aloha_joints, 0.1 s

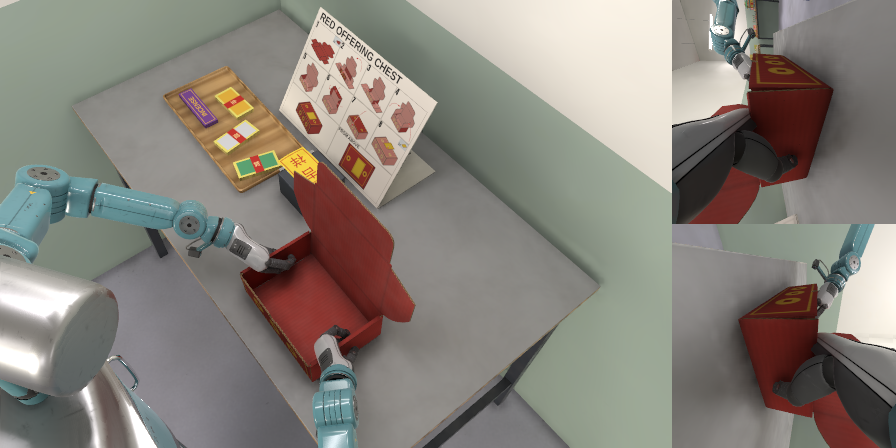R joints 38 32 -58 103 31 -35 -40, 518 -48 39, 70 4 -72, 3 100 9, 4, tips 14 41 123, 21 59 125, 4 61 125. L joints 46 58 -69 99 97 -11 -95, 534 210 44, 74 -8 -67, 0 99 -12, 4, tips 19 -42 122, 22 -60 125, 5 -63 125. Torso joints 293. Base. Camera 207 -404 1173, 35 45 -83, 78 -62 -1
[0.805, 1.017, -1.196, 1.734, 1.687, -0.194, -1.660, 0.04, 0.019, -0.042, 0.122, 0.022, -0.060, 0.125, 0.005, -0.063, 0.125, 0.666, 0.563, -1.017, 1.806, 0.535, -0.606, -0.706, 0.04, 0.014, 0.041, 0.123, 0.021, 0.059, 0.125, 0.004, 0.061, 0.125, 0.293, 0.000, 0.000, 0.000]

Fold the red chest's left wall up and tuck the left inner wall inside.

[0.758, 1.003, -1.155, 1.726, 1.741, -0.182, -1.765, 0.00, 0.019, -0.062, 0.113, 0.020, -0.043, 0.118, 0.005, -0.054, 0.121, 0.670, 0.569, -1.023, 1.797, 0.546, -0.599, -0.716, 0.00, 0.017, 0.059, 0.116, 0.020, 0.044, 0.120, 0.004, 0.054, 0.122, 0.293, 0.000, 0.000, -0.001]
